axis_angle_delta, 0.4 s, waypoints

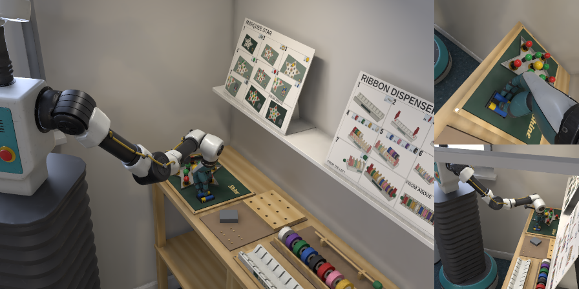R 457 -451 33, -23 -21 -95, 71 63 -31, 11, tips 16 32 125, 24 59 125, 6 58 125, -10 43 56, -22 42 51. Base. Camera -1136 -769 1160, 86 15 -49, 17 -98 1

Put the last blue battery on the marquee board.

position: 0.0 0.0 0.0; gripper: 1.8; thumb: 0.0 -0.2 0.0; index: 0.0 0.2 -0.1; middle: 0.0 0.4 0.0; ring: 0.0 0.0 0.0; little: 0.0 0.0 0.0
